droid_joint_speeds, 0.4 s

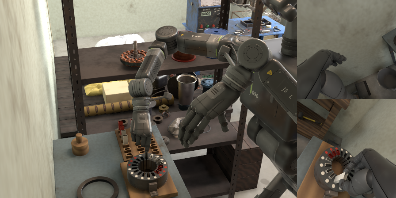R joints 87 53 -104 104 104 -40 -33, 441 -147 111, 1 2 -100, 29 96 2, 5, tips 15 33 124, 16 61 125, 6 45 62, -10 42 56, -22 41 51. L joints 105 55 -63 113 82 -103 54, 425 239 431, 0 0 -100, -100 0 0, 96, tips 15 12 123, 21 -106 124, 4 -106 125, -13 -107 122, -28 -104 102. Torso joints 350. Camera 806 901 964, -29 -81 -50, -94 34 0

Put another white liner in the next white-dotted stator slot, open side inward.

[-0.15, -0.04, -0.01, -0.08, -0.06, 0.10, -0.06, 1.00, -0.001, -0.006, 0.004, -0.002, 0.008, 0.004, 0.000, 0.000, 0.000, 0.000, 0.000, 0.000, 0.000, 0.000, 0.000, 0.00, 0.00, 0.00, 0.00, 0.00, 0.00, 0.00, 0.00, 0.000, 0.000, 0.000, 0.000, 0.000, 0.000, 0.000, 0.000, 0.000, 0.000, 0.000, 0.000, 0.000, 0.000, 0.000, 0.000]
